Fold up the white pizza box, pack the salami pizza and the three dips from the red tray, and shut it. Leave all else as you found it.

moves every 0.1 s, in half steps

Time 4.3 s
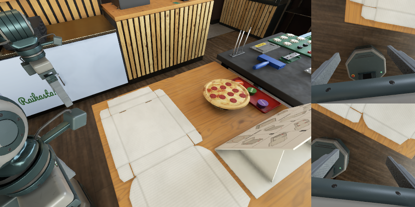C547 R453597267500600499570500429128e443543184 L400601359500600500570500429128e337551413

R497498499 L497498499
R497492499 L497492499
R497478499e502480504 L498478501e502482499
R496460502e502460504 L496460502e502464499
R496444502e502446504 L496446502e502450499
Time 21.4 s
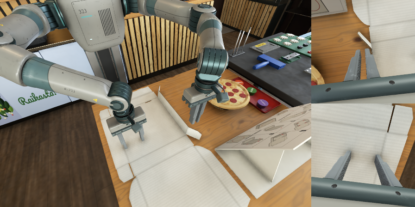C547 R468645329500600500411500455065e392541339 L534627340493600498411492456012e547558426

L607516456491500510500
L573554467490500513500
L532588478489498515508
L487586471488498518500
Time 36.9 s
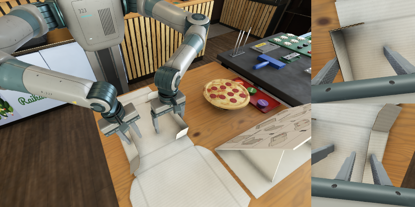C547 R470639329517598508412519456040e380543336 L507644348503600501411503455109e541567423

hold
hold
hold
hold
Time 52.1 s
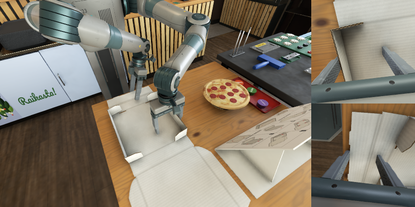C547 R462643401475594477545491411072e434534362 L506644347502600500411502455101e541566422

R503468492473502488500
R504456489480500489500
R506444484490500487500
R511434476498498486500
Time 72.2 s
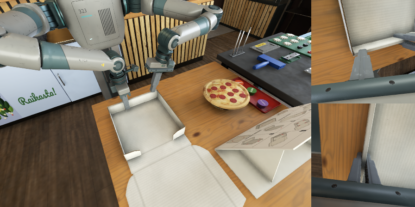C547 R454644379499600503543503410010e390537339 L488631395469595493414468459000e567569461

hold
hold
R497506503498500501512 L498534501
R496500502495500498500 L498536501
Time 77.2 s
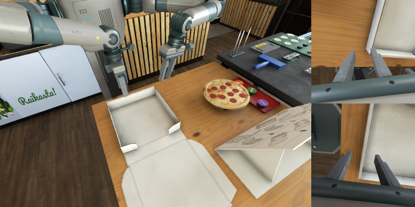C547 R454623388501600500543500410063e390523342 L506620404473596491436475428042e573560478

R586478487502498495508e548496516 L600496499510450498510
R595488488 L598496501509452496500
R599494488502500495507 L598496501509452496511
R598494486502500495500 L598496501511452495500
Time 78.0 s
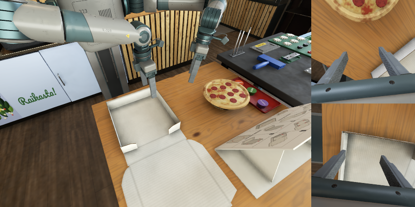C547 R488620383505600503544501410094e409526348 L541619404481598491485488402084e576557491

R597494487501500493507e562520528 L597496502509450496511
R598492486 L597496502509450496500
R598492486501500493508 L597496502510452498510e501486502
R598494486 L598496501512452497500e500486496
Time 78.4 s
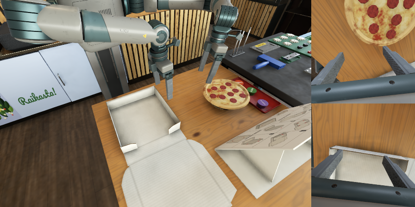C547 R505619381507600504544501410109e419529353 L557619404485598492513494401105e576556494

R598494486501498493507 L598494501511452495511e500490489
R598494486 L597494502511452495500
R592494487501500493500 L592494502509454496500
R564496492 L564496503507466497500
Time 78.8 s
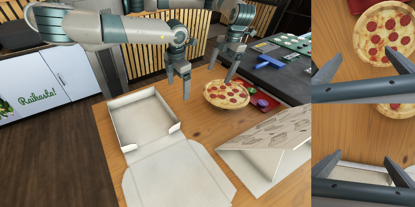C547 R521619379510599506544501410116e431534360 L574618404488599494540500408116e576554493

R533496497 L534496503
hold
hold
hold
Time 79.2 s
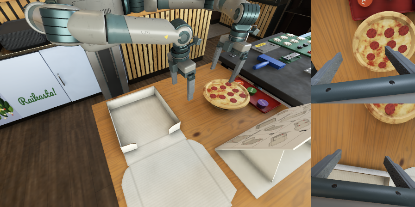C547 R524619378511599506544500410116e433536361 L576618404489599495544500410116e576554493

hold
B502504499
L498498501 B508514498
B516527496
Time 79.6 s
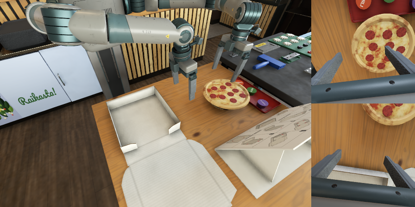C547 R527618378512599505544500410116e436536361 L580617404490599495544500410116e579554492

B523538494
R506504499 L506506499 B526545494
B526545494
B522539494
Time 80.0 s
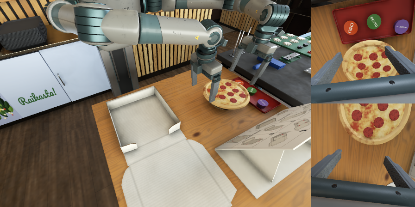C547 R549619375510599505542500409116e455536361 L602619400488599495542501409116e600554488

B516528496
B508514498
hold
hold
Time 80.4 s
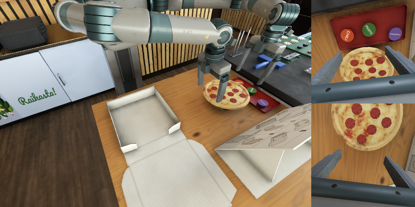C547 R553619374511599505541500409116e462535359 L607618398489599495542500409116e609554487

hold
hold
hold
hold
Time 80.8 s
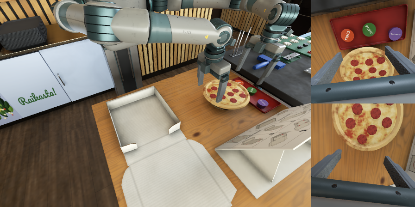C547 R553619374511599505541500409116e462536360 L607618399489599495542500409116e608554487

hold
hold
hold
hold
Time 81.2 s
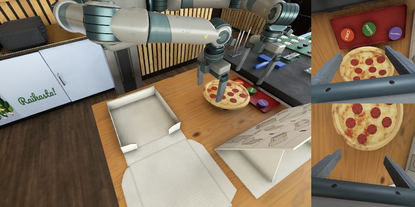C547 R553619374511599505541500409116e462536360 L606618398489599495542500409116e608554487

hold
hold
R497538503 L497536503
R498576505 L498574505
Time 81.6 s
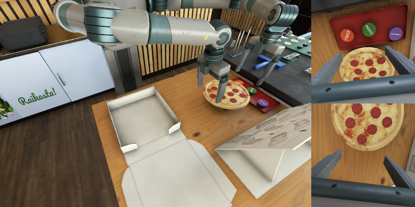C547 R553622374511599505541500409116e462536360 L607621399489599495542500409116e608554487

R501594506 L497592503
R504580505e519556509 L496580500
R508550508e519532514 L488550498
R512524508 L481524495
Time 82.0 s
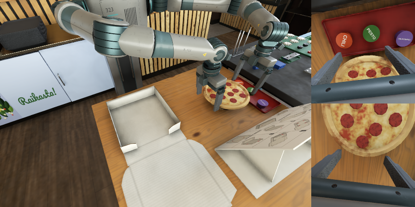C547 R554635375511599505541500409116e464545361 L606634399489599495542501409116e608560487

R521506513 L473506492
R526498515 L468500487
R521498513 L474498489
R515498509 L480498493
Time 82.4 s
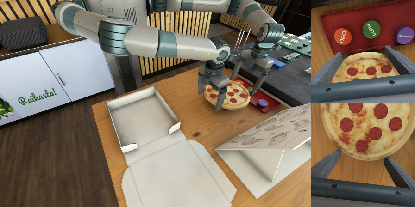C547 R557635376510599505541500409117e468547363 L604634397490599495543500410116e608561486

hold
hold
hold
R513486510 L480486493
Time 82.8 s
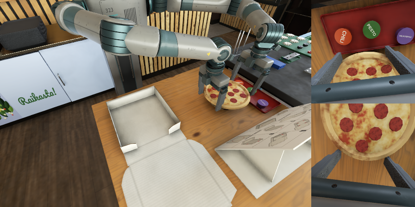C547 R557635376508600504541501409117e468547364 L604634398491600496544500410116e608561485

R513474510 L480474493
R513452510 L480452493e501478491
R508436509 L478438494e501476491
R499438507 L466440493
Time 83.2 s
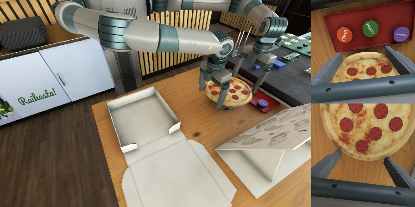C547 R557629376508600504541500409117e468543364 L604628397492600496543500410116e608558485

R486454504 L453456487
R466472497 L434474483
R447484492 L415486475
R429490487e430482449 L397492472
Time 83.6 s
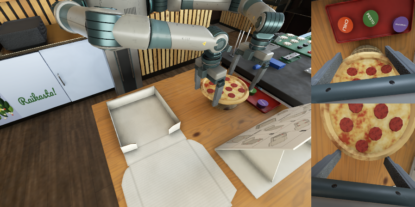C547 R549625374508600504541500409117e462539359 L596624395492600496544500410117e608556484

R416492486e420484445 L384492469
R410492484e416484447 L378494469
R408492483e413484450 L376494468
R408492483 L376496468
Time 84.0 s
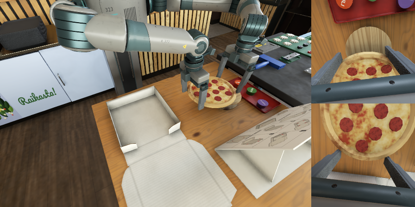C547 R532625369509600504541500409117e448535350 L579624391492600496544500410117e607557477

R408492483 L376496468
R408492483 L377496468
R408494483 L377494468
R408494483e406496468 L377494468e476504430
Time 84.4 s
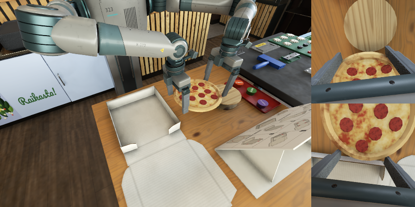C547 R515625365509600504541500409117e432533343 L562624386492600496543500410117e604558467

R408494483e403492472 L376494468
R408494483 L377496468
R408492483 L376496468
R408494483 L377494468
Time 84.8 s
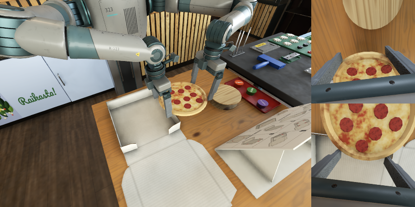C547 R498625360509600503541500409117e415531339 L545624382492600497543501410117e600558455

R408494483e396502486 L377494468
R408494483e396502490 L377494468
R408494483e395504495 L377494468
R408494483e393506498 L377494468
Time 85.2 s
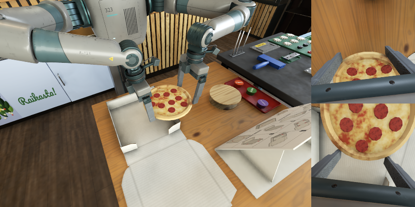C547 R481625356509600504541500409117e398530337 L527624377492600497543501410117e593559442

R410494482e392506503 L377494468
R410494482 L378494469
R410494482 L380494469
R417494483 L385494471
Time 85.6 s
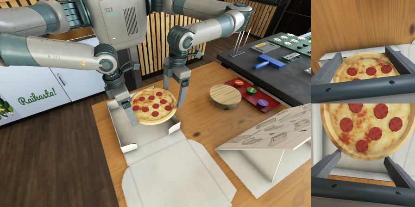C547 R463625351509600504541500409117e379530338 L510624372492600497543501410117e584559428

R425494487 L395496473
R442494492 L413496479
R462494497 L432496483
R484494503 L454494489
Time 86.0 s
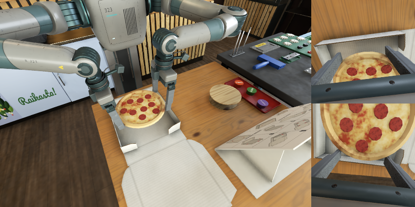C547 R452625348509600504541500409117e365532341 L499624369492600497543501410117e575560419

hold
hold
hold
R513526510e507512495 L483526496
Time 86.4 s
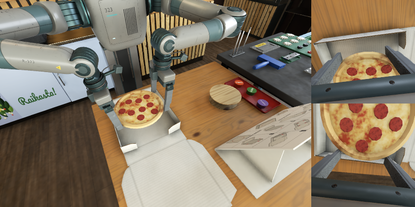C547 R451625348509600504541500409117e364532341 L498624369491600497543501410117e574560418

R513558510 L481560497
R513586510 L481588497
R513592510 L483592496
R515578511 L483578496
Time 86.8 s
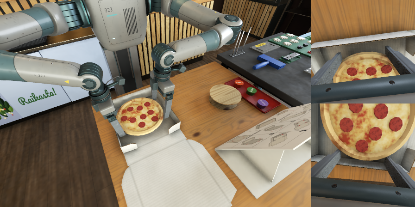C547 R450637348509600504541500409117e366538340 L497636369491600497543501410117e573568419

R514556512504498494503 L486554497496504506503e495534504
R510530509 L489530500
R505512507502500495507 L494512502495502504507
R502500504 L499502503
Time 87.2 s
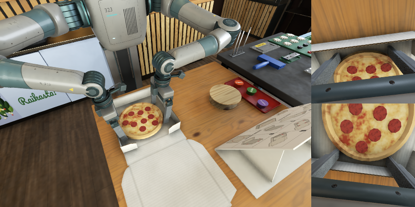C547 R451644348510599505541500409128e366543339 L496644369490599496543501409127e573572420

R496500502 L506500504
hold
hold
hold
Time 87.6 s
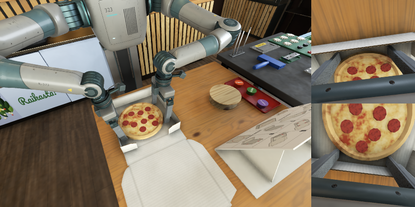C547 R451644348511599505541500409128e365544339 L497644369489599495542500409127e574572421

hold
hold
hold
L502498504
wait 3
R496454502e495472504 L503454503
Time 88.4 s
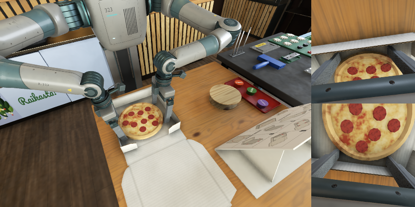C547 R451644348511599505541500409128e365544339 L497644369489599495542500409127e574572421

R496410500e482446510 L506410504
R497378493500508500500e478434514 L514378507500498500500
R497382484501518502492e484440513 L530380515502496499493
R498412470503530503500e493458509 L562414528503488497500
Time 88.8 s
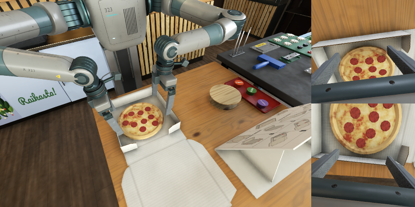C547 R450628347512599505537500407123e362534342 L499628370489599495543500410120e577562421

R501446461504540505491 L595452538505482496494
R500474454504546505500 L620482547507476495500
R499486452503548503495 L628496550507474495494
R499490452503548503500 L629500552507474495500
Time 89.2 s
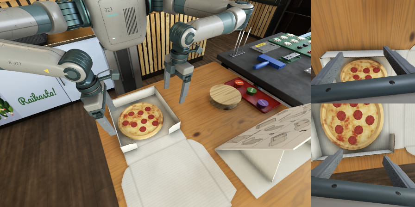C547 R450622339510599505513503401109e361531342 L517622377492600497554502416108e587558433

R499492452503550503494 L628500554508474492494
R498494451502550504500e514496496 L628500554508474492500
R498494451502550504495e520492496 L629500552508474492494
R498494451502550504500 L629502552508474492500
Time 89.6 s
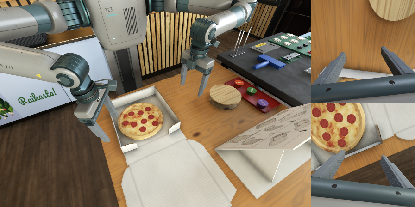C547 R450621331510599504484505401098e362530342 L538622385496600500566503425096e597557449

R499492452503550503494 L629502552506474493494
R499492452503548503500 L627502552506474493500e536486589
R498492451503548503495e519500494 L629500552506474493494
R498492451504550505500e524494494 L629498552508474492500e523490579
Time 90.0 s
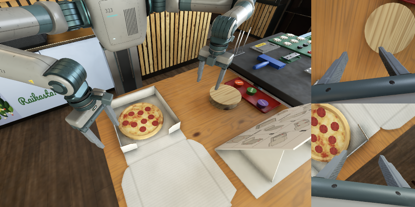C547 R450620324509600503460506409087e364530342 L557623392499600503575503434083e604555465

R497492451504550505494 L627498552508476492494e519498575
R497496451502550506500 L627502552508474492500e516498569
R497494451502550504495 L627502552506474493494
R497494451502550504500 L627500552506474493500
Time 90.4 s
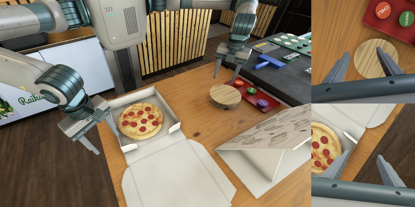C547 R449619314507600503432507427076e367529341 L582623402502600507585502448072e607554478

R498490451503548503494 L627498552506474493494
R499492452503548503500 L627498552508474492500
R498494455503546503500e529500492 L621500548508476492500
R497496467501534502500e522496495 L585500536
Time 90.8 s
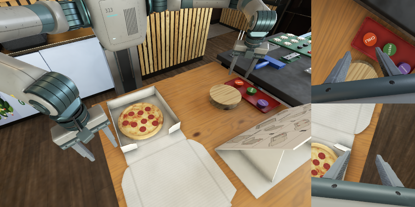C547 R449618306506600504415507449070e371529340 L603623410503599512592501461066e608553487

L544498521503492497500
hold
L501496502499498498500
hold
